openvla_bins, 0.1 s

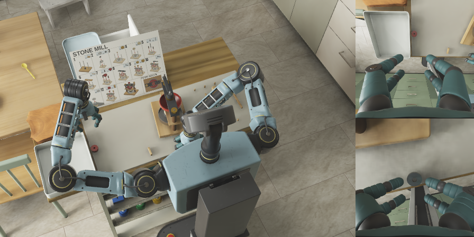R 53 133 1877, 0 55 84, 99 -10 7, 35, tips 19 -26 110, 19 26 110, -19 26 110, -19 -25 110. L -352 19 1602, -1 55 84, 93 -31 21, 44, tips 18 30 131, 19 -30 131, -19 -30 131, -19 30 131. Base. Camera 1649, 1 -55 -83

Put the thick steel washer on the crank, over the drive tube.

128 128 128 128 128 128 82 128 128 128 128 128 128 128 128 128 128 128 128 128 128 128 128 128 128 101 128 128 128 128 128 128 128 128 128 128 128 128 128 128 128
